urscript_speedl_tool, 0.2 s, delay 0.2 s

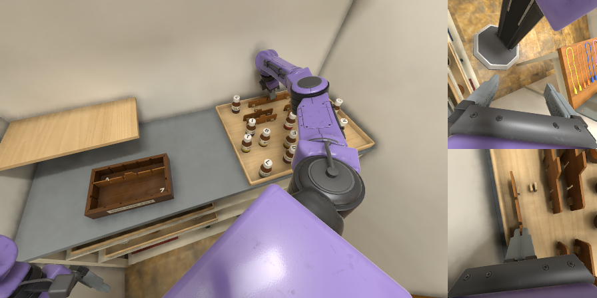R 243 591 740, 32 94 11, 32 0 -95, 3. L -275 475 -75, 35 86 -37, -18 -32 -93, 94. Base. Head -44 55. Camera 640, 0 82 57, 100 0 0

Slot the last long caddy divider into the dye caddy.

speedl(in_tool([0.026, 0.017, -0.192, 0.00, 0.00, 0.00]), a=5) # right
rq_move(254) # right
speedl(in_tool([0.000, 0.000, 0.000, 0.00, 0.00, 0.00]), a=5) # left
rq_move(0) # left
set_base([0.000, 0.000, 0.00])
set_head([0.00, 0.00])
